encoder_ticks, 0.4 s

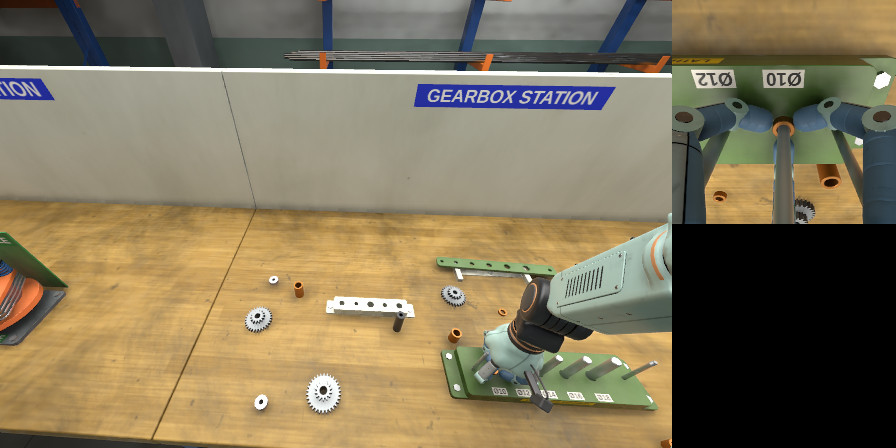R joints 19 10 135 7 27 -85, 291 -109 31, -1 0 -100, 50 87 0, 20, tips 0 -19 132, 16 8 132, -16 9 131. Torso joints 250. Base. Camera 58 215 646, 75 4 -66, 6 -100 0
2268,2164,3584,2122,2353,1079,20,0,-19,132,16,8,132,-16,9,131,250,0,0,2048

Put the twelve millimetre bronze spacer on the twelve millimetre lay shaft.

2268,2161,3584,2121,2357,1080,25,0,-21,133,18,11,133,-17,10,132,250,0,0,2048
